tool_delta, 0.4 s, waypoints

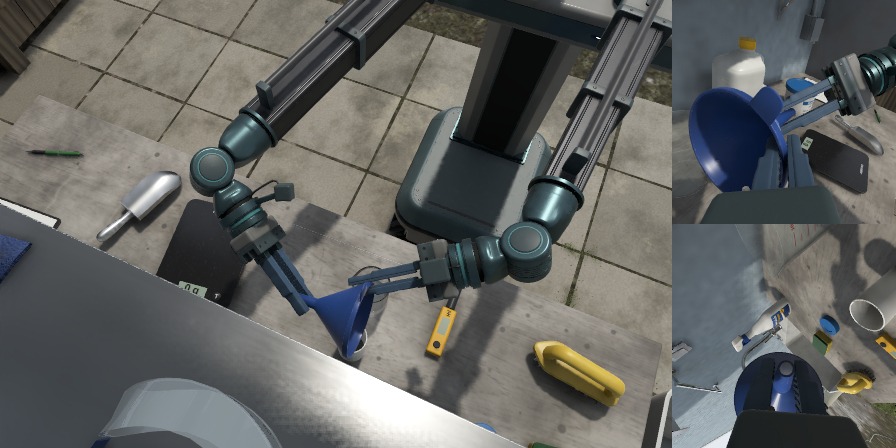R -78 752 208, 56 40 -73, 33 69 64, 17. L 5 723 224, -95 28 -10, -19 -30 94, 5. Camera 1003, -4 91 41, 100 4 0

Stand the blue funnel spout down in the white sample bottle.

R500500500500500499530 L500500500500500499495
